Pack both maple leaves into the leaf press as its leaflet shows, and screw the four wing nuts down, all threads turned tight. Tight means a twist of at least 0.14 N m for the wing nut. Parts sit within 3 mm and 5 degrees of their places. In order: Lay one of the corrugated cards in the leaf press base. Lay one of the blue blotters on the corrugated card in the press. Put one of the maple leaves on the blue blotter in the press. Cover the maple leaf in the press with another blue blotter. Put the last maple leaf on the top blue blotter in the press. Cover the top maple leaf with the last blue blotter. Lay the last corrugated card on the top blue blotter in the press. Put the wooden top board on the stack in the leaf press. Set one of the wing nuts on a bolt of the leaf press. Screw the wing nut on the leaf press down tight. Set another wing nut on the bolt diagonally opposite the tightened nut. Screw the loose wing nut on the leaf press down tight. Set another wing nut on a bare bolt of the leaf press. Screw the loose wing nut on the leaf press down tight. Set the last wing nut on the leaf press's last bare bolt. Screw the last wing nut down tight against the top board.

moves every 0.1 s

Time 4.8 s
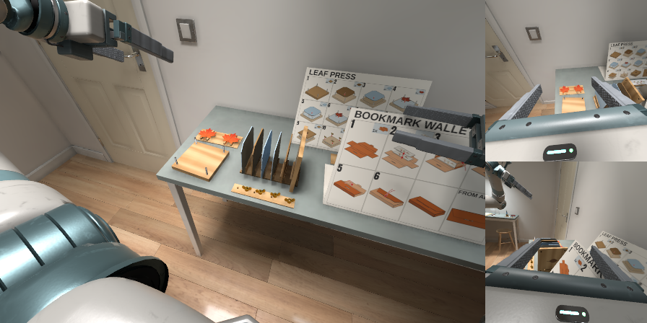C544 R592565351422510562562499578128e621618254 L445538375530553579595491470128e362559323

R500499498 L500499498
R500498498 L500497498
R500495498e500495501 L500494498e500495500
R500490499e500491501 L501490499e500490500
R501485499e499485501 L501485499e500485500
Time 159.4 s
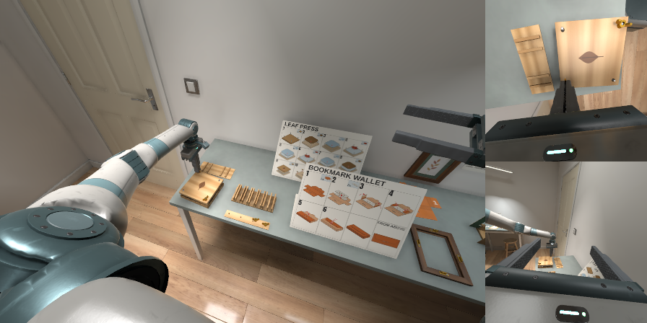C544 R592565351422510562562500578128e621618253 L441692430500600500457500410002e415607350

L500498498500567500500
L500498498500567500500
L500498498500567500500
L500498498500567500500e502492506
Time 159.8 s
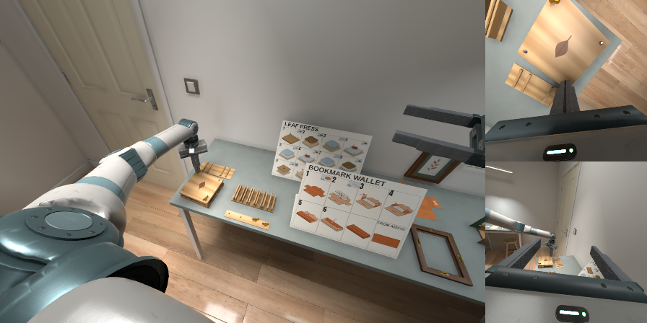C544 R592565351422510562562499578128e621618253 L441692430500600500404500471002e414605351

L500498498500567500500
L500498498500567500500
L500498498500566500500
L500498498500567500500
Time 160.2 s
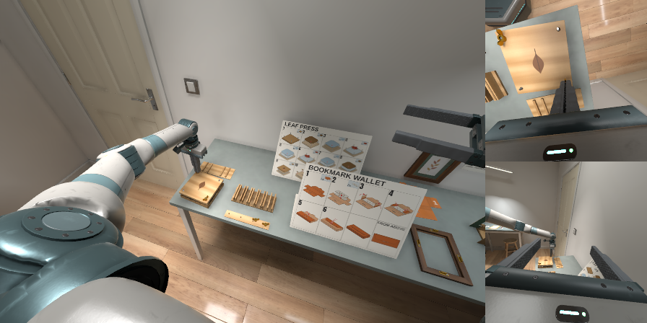C544 R592565351422510562562499578128e621618253 L441692430500600500413500550002e413602352

L500498498500567500500
L500498498500567500500
L500498498500566500500
L500498498500566500500
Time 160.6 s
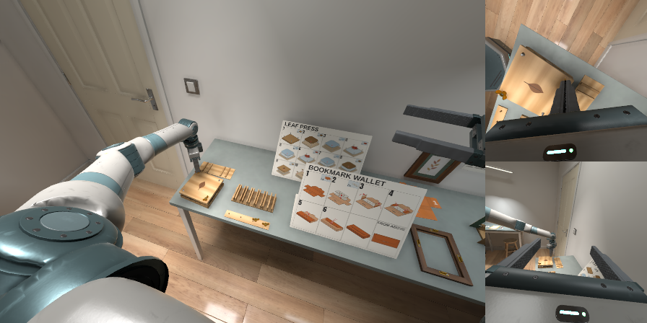C544 R592565351422510562562499578128e621618253 L441692430500600500468500595002e412601353

L500498498501567500500e502494505
L500498498501567500500
L500498498500567500500
L500498498500567500500
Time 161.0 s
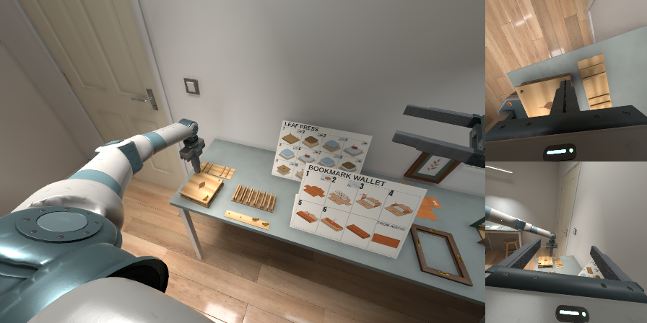C544 R592565351422510562562499578128e621618253 L441692430500600500548500588002e412599353

L500498498500567500500
L500498498500567500500
L500498498500567500500
L500498498500563500500
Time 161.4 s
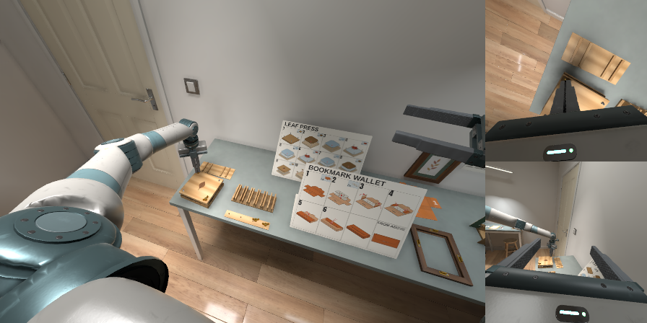C544 R592565351422510562562499578128e621618253 L441692430500600500597500525002e412598354

L500498498500544500500
L500498498500522500500
hold
hold
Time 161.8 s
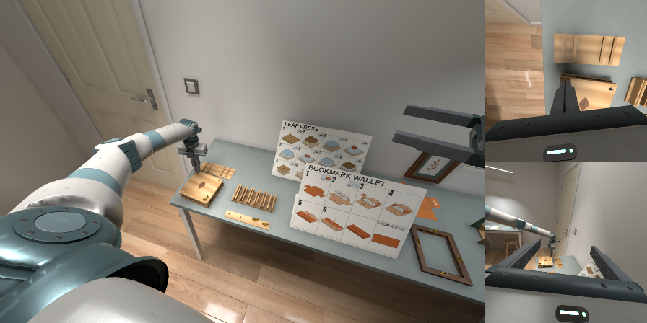C544 R592565351422510562562499578128e621618253 L441692430500600500599500486002e412598354

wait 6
L500498498500500500538
hold
hold
hold
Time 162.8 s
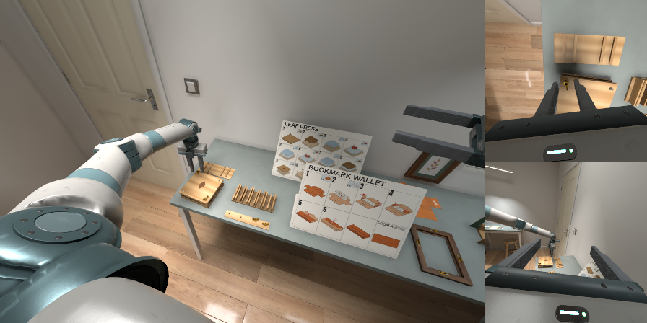C544 R592565351422510562562499578128e621618253 L441692430500600500599500486040e412598354

L501498498500488500500
L500498498500466500500e504500502
L500498498500447500500
L500498499500437500500
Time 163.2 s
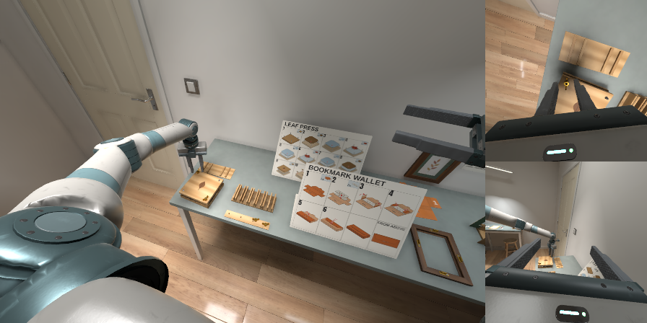C544 R592565351422510562562500578128e621618253 L441692430500600500598500520040e411597354

L501498498500434500500
L501498498500433500500
L500498499500433501500
L500498498500433501500
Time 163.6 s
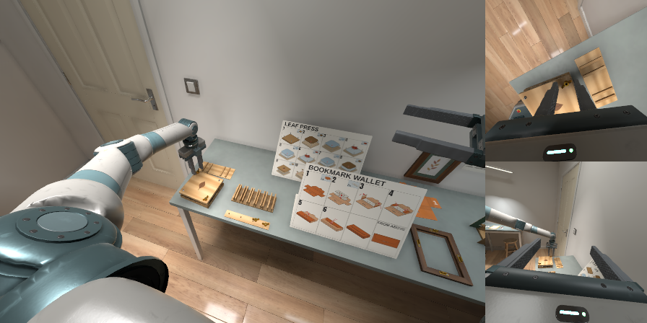C544 R592565351422510562562499578128e621618253 L441692430500600500553500585040e412599353

L500499498500434500500e505503501
L500498498500434500500
L500498499500433500500
L500498498500433500500
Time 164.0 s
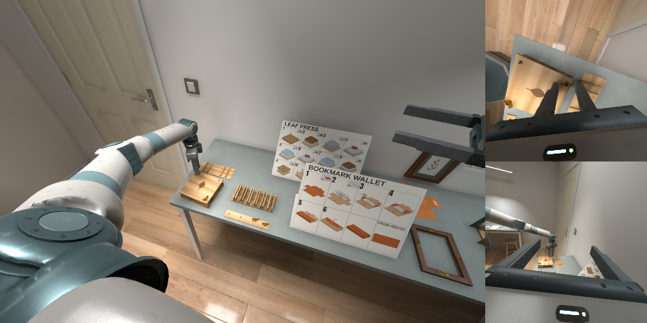C544 R592565351422510562562499578128e621618253 L441692430500600500474500597040e412600353

L501499498500433500500
L501499498500434501500
L501499498500433500500
L500498499500433500500e506504501
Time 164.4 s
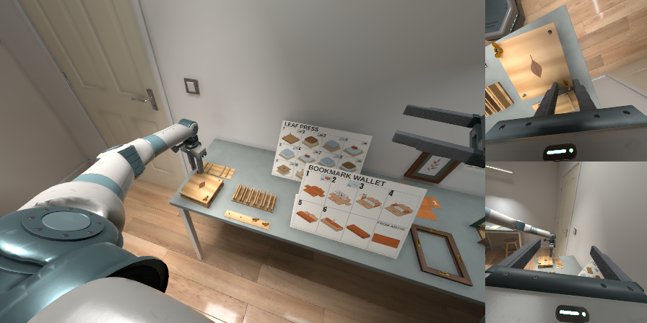C544 R592565351422510562562499578128e621618253 L441692430500600500417500555040e413603352

L500498498500433500500
L500498498500434500500
L500498498500434500500
L500498498500433500500
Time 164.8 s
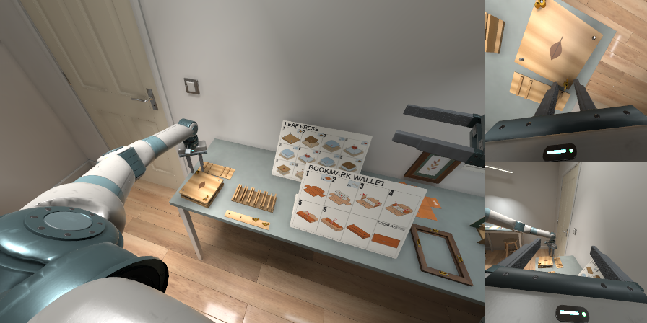C544 R592565351422510562562499578128e621618253 L441692430500600500406500467040e413604351

L500499499500433500500
L500499499500433500500
L500499498500433500500e507505500
L500498498500433500500
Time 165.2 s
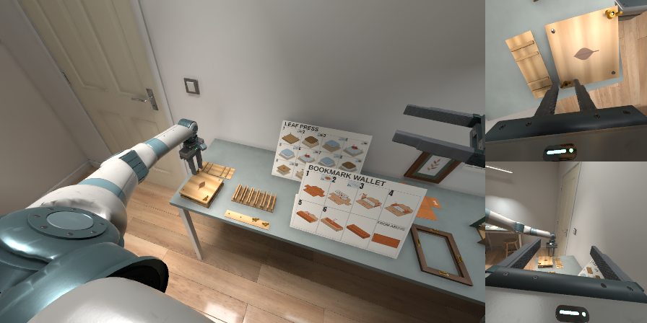C544 R592565351422510562562499578128e621618253 L441692430500600500461500408040e414607350

L501498498500434500500
L501498498500434500500
L500499498500434500500
L500499498500433500500
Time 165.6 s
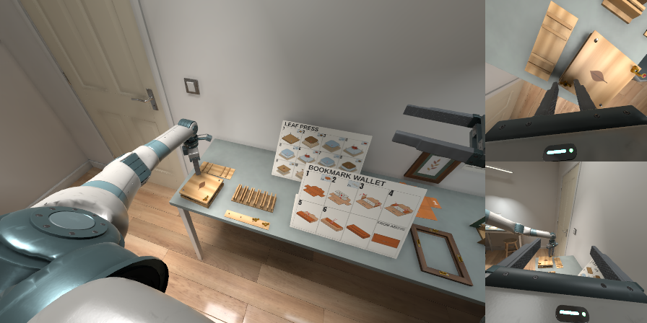C544 R592565351422510562562499578128e621618253 L441692430500600500540500408040e416609349

L500498499500445500500e508504501
L501498499500467501500
L500498499
hold
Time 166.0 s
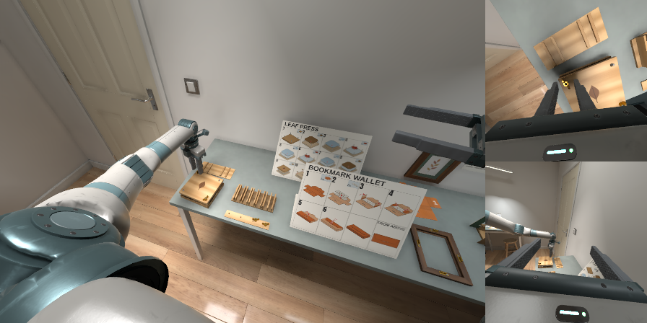C544 R592565351422510562562499578128e621618253 L441692430500600500579500438040e417610349

L500498498500500500460
hold
hold
hold
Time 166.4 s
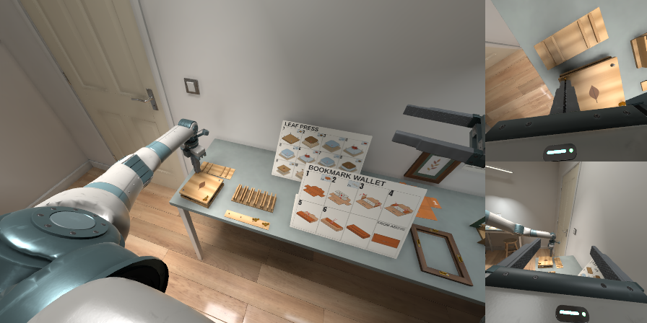C544 R592565351422510562562499578128e621618253 L441692430500600499579500439002e417610349

L500498499501512500500
L500498499501534500500
L500498499501553500500
L501498498500563500500
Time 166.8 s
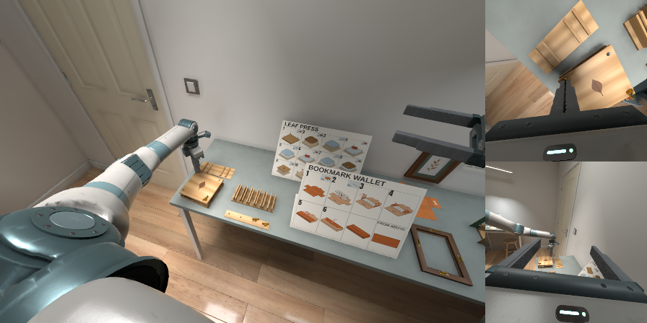C544 R592565351422510562562499578128e621618253 L441692430500600500554500416002e416610349

L501498498500566499500
L501498498500567499500
L501498498500567499500e499491506
L501498497500567500500
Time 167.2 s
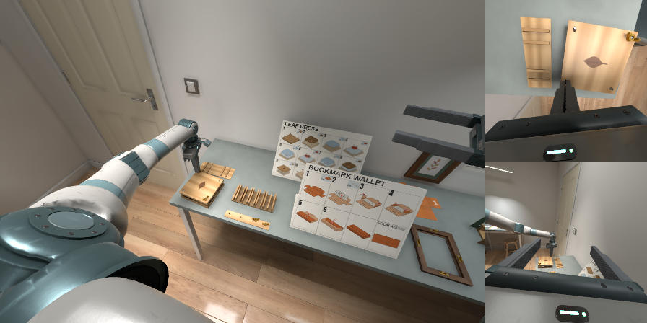C544 R592565351422510562562500578128e621618253 L441692430500600500486500401002e414607350

L500498497500567500500
L500498497499567500500
L500498497499567500500
L500498497499566500500
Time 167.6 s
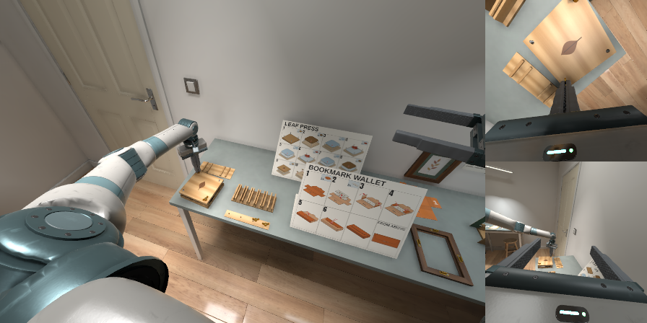C544 R592565351422510562562499578128e621618253 L441692430500600500412500452002e413604351

L500498497500566500500
L499498497500567500500
L499498497500567500500e503492505
L499498497500567500500
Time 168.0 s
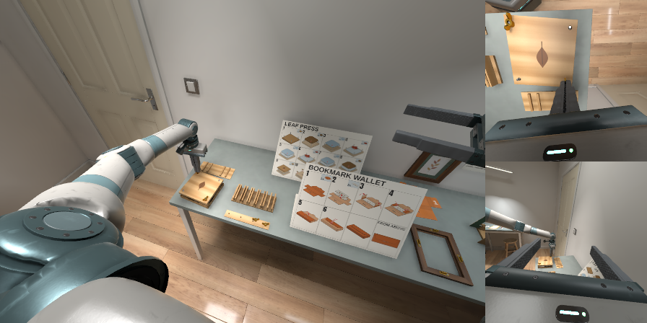C544 R592565351422510562562499578128e621618253 L441692430501600500405500532002e412603351

L499498497500566501500
L499498497500567501500
L499498498500567501500
L499498498500567500500
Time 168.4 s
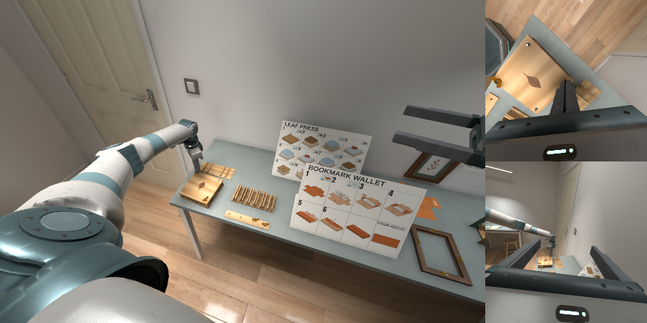C544 R592565351422510562562500578128e621619253 L441693430500600500459500591002e412601352

L499498499500566500500
L499498499501566500500
L499498499501567500500
L499498500501567500500
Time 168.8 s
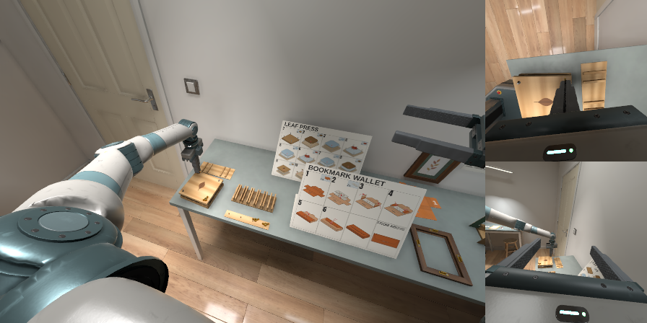C544 R592565351422510562562499578128e621618253 L441693429500600500538500592002e412600353

L499499500501567500500e503494505
L500499500501567500500
L500499500501567500500
L500499501501567500500
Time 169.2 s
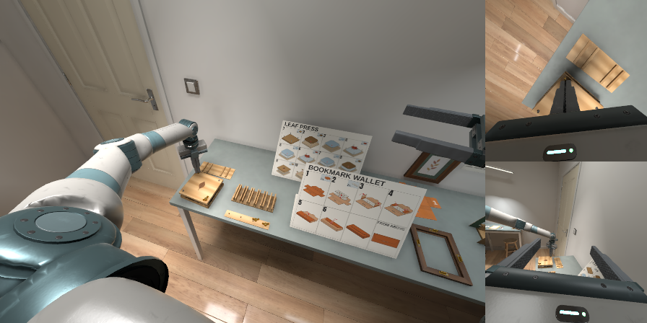C544 R592565351422510562562499578128e621618254 L441693430500600499594500535002e411598354

L500499501501554500500
L501499501501533500500
hold
L501498500
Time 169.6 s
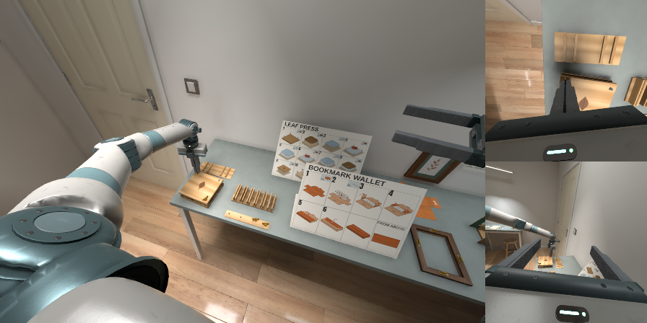C544 R592565351422510562562499578128e621618254 L441693430500600500599500486002e412597354

hold
hold
L501498500501499500538
hold
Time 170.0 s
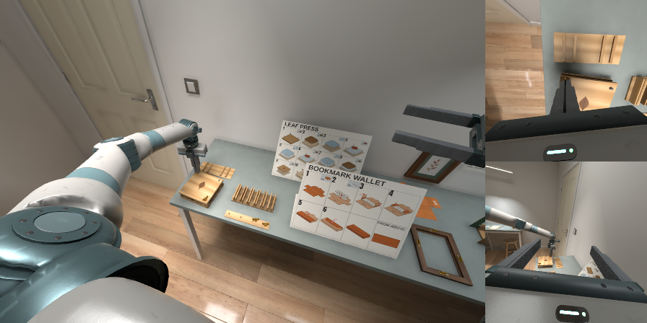C544 R592565351422510562562499578128e621618253 L441693430500600500599500486014e411597354

hold
L500499498500500500500
L500499498500488500500
L500498498500466500500
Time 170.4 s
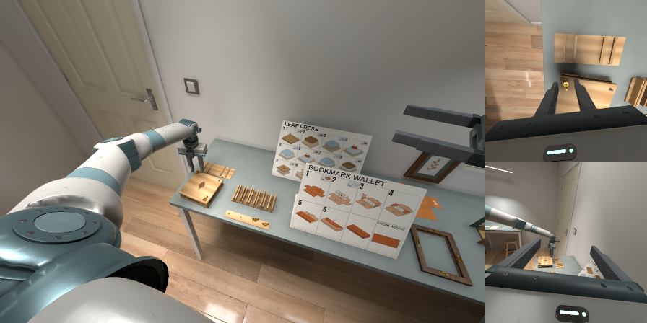C544 R592565351422510562562499578128e621618253 L441693430500600500599500490040e411597354

L500498498500447500500
L500498498500437500500
L500498498500434500500
L501498499500433500500e505502501
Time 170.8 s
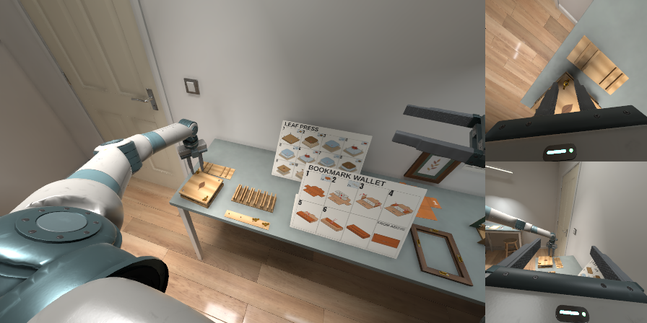C544 R592565351422510562562499578128e621618253 L441692430500600500583500556040e412599353

L501498499500433500500
L500498499500433500500
L500498498500433500500
L500499498500433500500
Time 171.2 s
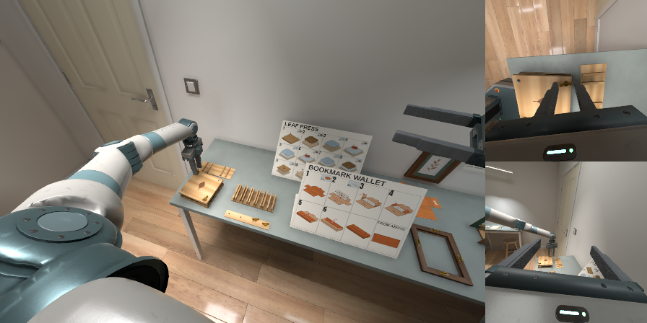C544 R592565351422510562562500578128e621618253 L441692430501600500514500599040e411599353

L500499498500433501500
L500498498500434501500
L501498498500434500500
L501499498500433500500e506503501
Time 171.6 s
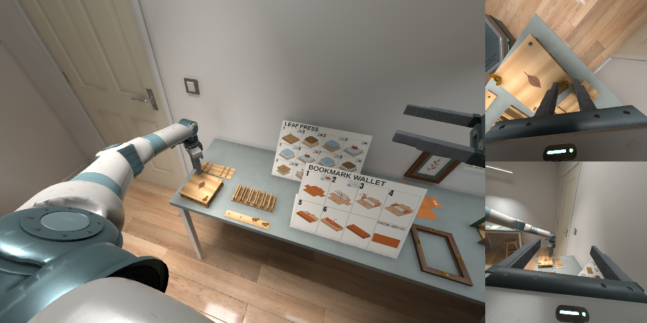C544 R592565351422510562562499578128e621618253 L441692430500600500446500584040e412602352

L500499498500433500500
L500498499500433500500
L500498499500433500500
L500498499500433500500
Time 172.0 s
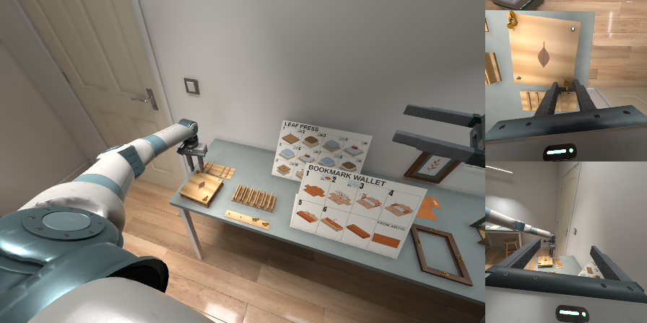C544 R592565351422510562562499578128e621618253 L441692430500600500400500507040e413603352

L500498498500434500500
L500499498500434500500
L501499498500434500500
L501498498500433500500e507505500
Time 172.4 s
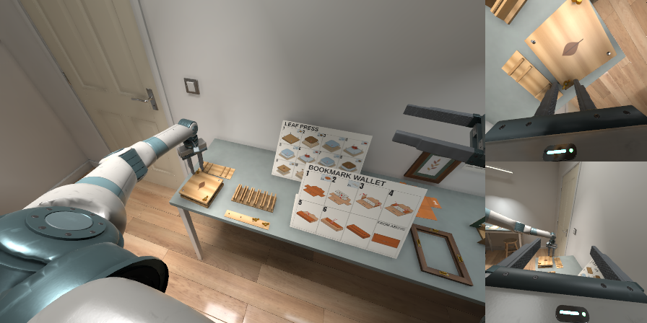C544 R592565351422510562562499578128e621618253 L441692430500600500420500440040e414605351

L500498498500433500500
L500498498500433500500
L500499498500433500500
L501499499500433500500
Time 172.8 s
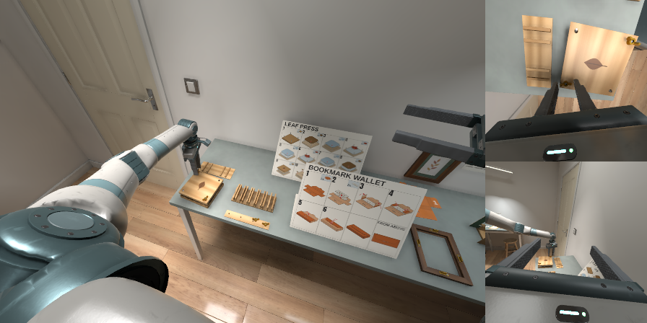C544 R592565351422510562562499578128e621618253 L441692430500600500501500400040e415608350

L501499499500434501500
L500498498500434501500e508505500
L500498498500446500500
L500498498501467500500
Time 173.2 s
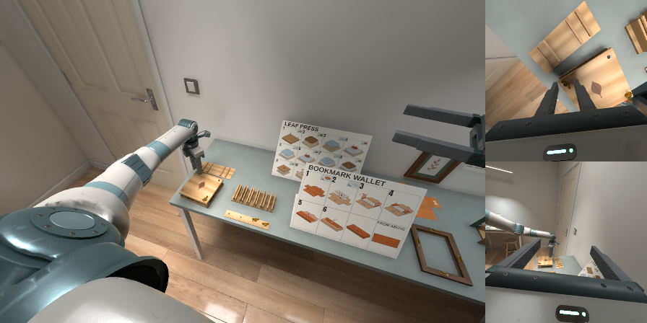C544 R592565351422510562562500578128e621618253 L441692430500600500571500430040e416610349

hold
hold
L500498499500500500460
hold
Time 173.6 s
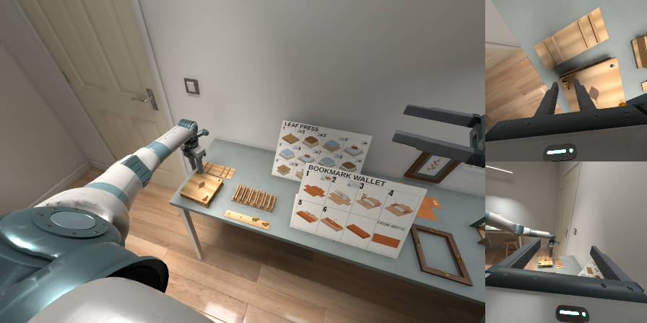C544 R592565351422510562562499578128e621618253 L441692430500600500579500439040e416610349

hold
hold
L501498498500512500500
L501498498500534500500
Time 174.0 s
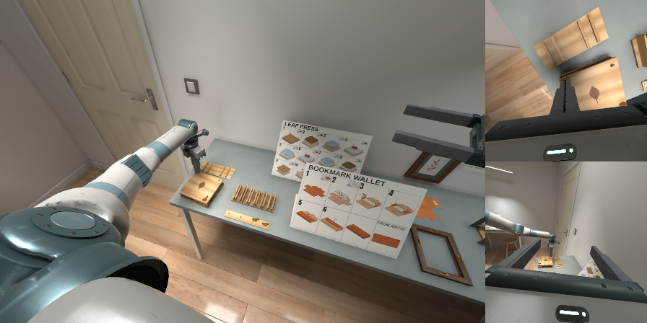C544 R592565351422510562562499578128e621618253 L441692430500600500577500436002e416610349

L501498498500554500500
L501498498500564500500
L501498498500566500500
L501498498500567500500
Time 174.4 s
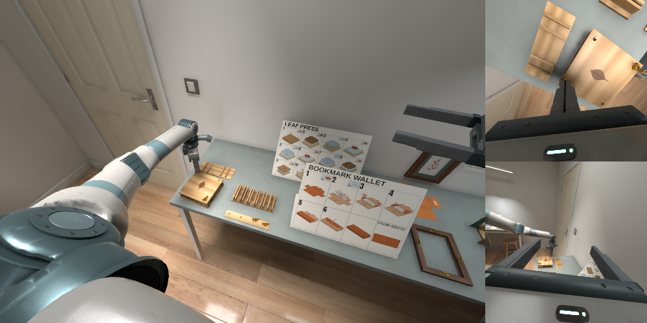C544 R592565351422510562562499578128e621618253 L441692430500600500516500401002e415608349

L500498498500567500500e500491506
L500498498500567500500
L500499498500567500500
L500499498500567500500
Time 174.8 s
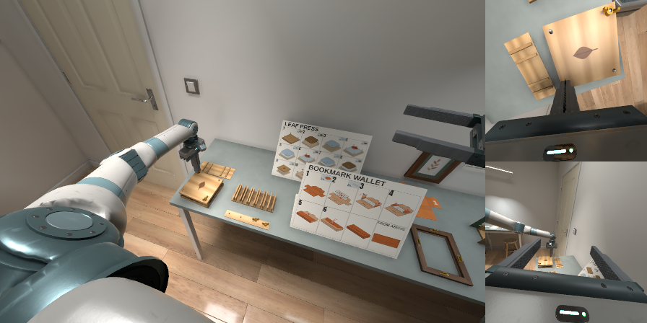C544 R592565351422510562562500578128e621618253 L441692430500600500438500421002e414605351

L501499498500567500500
L501499497500567500500
L501499497500567500500
L500499497500568500500e502493505
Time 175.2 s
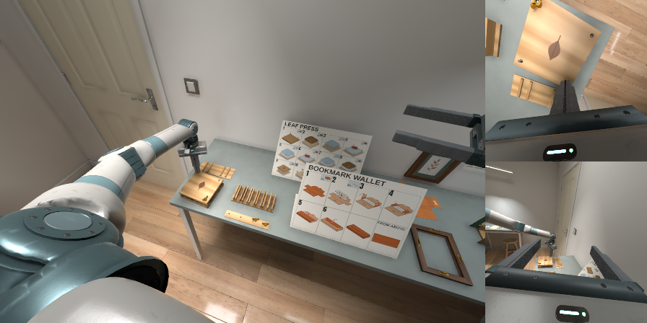C544 R592565351422510562562499578128e621618253 L441692430500600500400500492002e413604351

L500499497500568500500
L500499497500567500500
L500499497500567500500
L500499498500567500500
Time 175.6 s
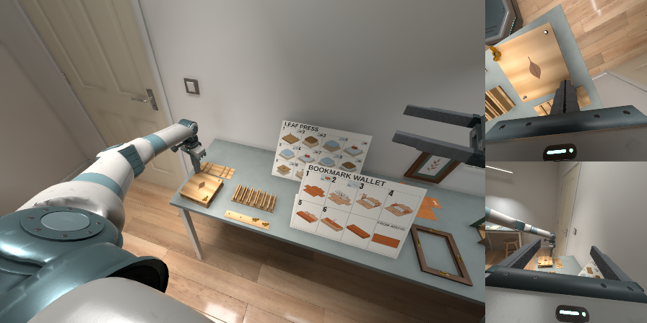C544 R592565351422510562562499578128e621618253 L441693430500600500427500568002e412602352

L500499498500567500500
L500499498500567500500
L500499498500567500500
L500499498500567500500
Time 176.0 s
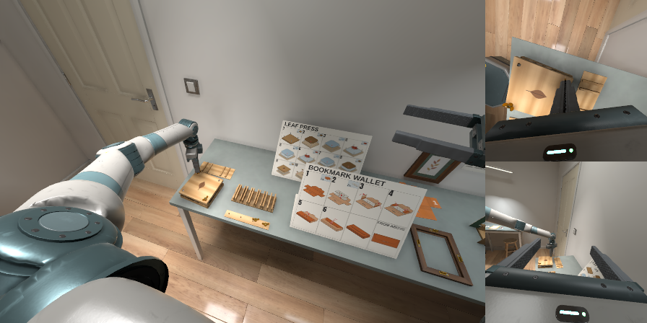C544 R592565351422510562562499578128e621618253 L441693430500600500501500600002e412600353

L500499498500567500500e503494504
L500499498500568500500
L500499498500568500500
L500499498500567500500
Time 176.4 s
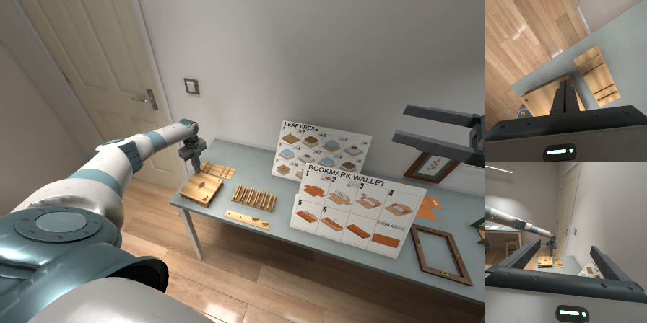C544 R592565351422510562562499578128e621618253 L441693430500600500567500574002e412598354

L500499498500567499500
L500499498500567499500
L500499498500555500500
L500499498500533500500
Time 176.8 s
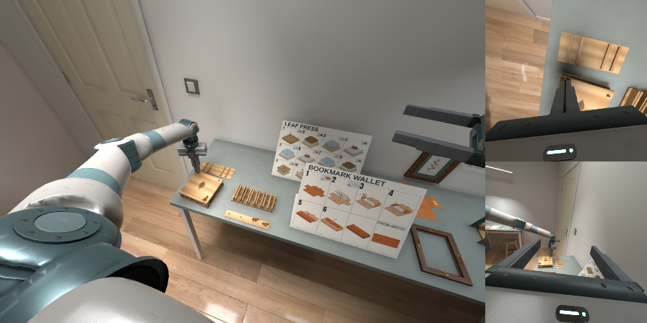C544 R592565351422510562562499578128e621618253 L441693430500600500600500495002e411597354

hold
hold
hold
hold
L500499498500501500538
